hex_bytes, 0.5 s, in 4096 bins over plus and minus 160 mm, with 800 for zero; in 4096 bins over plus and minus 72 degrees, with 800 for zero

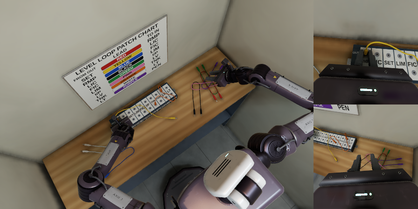R 228 1081 597, -59 70 40, 57 0 82, 29. L -297 1256 415, -41 69 59, 82 0 57, 15. Base. Camera 1319, -5 93 38, 100 5 0

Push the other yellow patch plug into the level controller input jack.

7FE7FE7FB800800800BD6814805767800800800CE8800800800
